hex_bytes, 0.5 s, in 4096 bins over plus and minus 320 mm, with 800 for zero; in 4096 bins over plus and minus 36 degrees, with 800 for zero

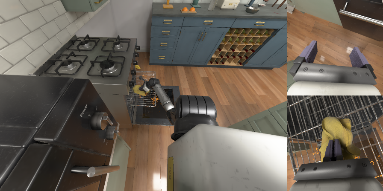R -25 731 602, -67 73 17, 24 0 97, 3. L 48 438 -707, -46 79 -41, -18 37 91, 94. Base. Head -80 54. Camera 1306, 0 81 58, 100 0 0

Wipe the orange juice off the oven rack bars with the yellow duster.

7638F5768553948A96FFF800800800800800800000800800800800800
